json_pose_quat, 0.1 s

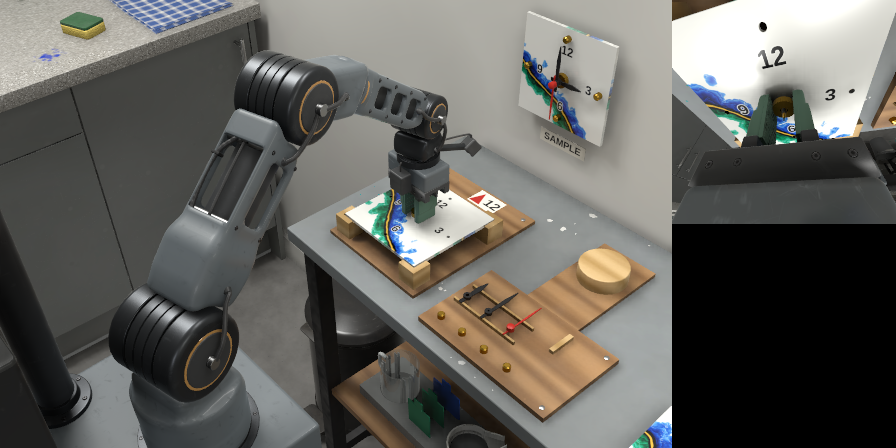R 577 118 912, 0 -1 -100, -9 -100 0, 23. Camera -171 -634 1747, 47 62 -63, 76 -64 -6
{"arm": {"position": [0.577, 0.118, 0.912], "rotation": [0.003, 0.999, -0.043, 0.001], "gripper": 0.023}}

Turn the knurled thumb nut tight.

{"arm": {"rotation": [0.000, 0.950, -0.313, 0.004], "gripper": 0.019}}
